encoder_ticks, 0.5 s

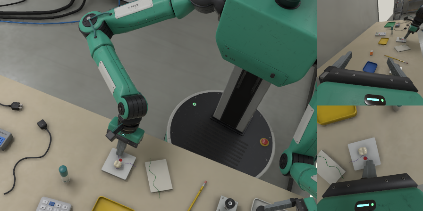R joints 53 50 -63 113 -128 85 51, 585 -249 831, 33 0 -94, 8 -100 3, 0. L joints 28 5 24 114 63 -98 119, 615 269 1017, 61 -74 -29, -79 -51 -35, 110. Torso joints 590. Camera 1053 58 2040, -49 -20 -85, -51 86 9
2651,2616,1336,3336,588,3021,2628,0,2363,2110,2319,3341,2766,932,3403,110,590

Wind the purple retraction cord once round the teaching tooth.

2650,2621,1339,3326,590,3015,2622,0,2362,2110,2319,3342,2766,932,3404,110,590
